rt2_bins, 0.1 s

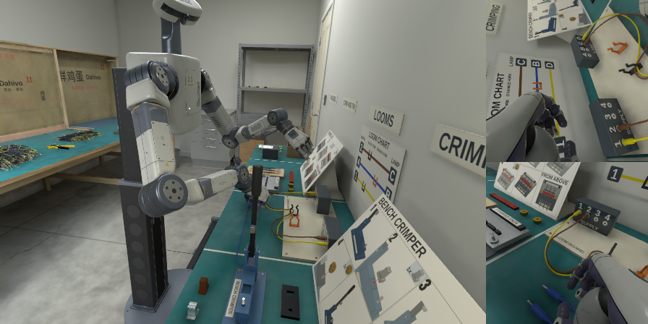R 387 27 838, -15 43 -89, 94 33 0, 11, tips 18 28 106, 18 65 107, 6 43 74, -10 40 66, -22 39 60. L 581 137 1018, 58 21 -79, -34 94 0, 11, tips 18 -28 107, 18 -65 108, 6 -44 74, -10 -40 66, -22 -39 60. Base. Camera 476 -953 1333, -15 94 -31, 99 17 4

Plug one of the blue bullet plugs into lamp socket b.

0 129 133 124 128 128 139 225 128 128 128 128 128 128 128 128 128 128 128 128 128 128 128 128 128 128 128 128 128 227 128 128 128 128 128 128 128 128 128 128 128 128 128 128 128 128 128 128
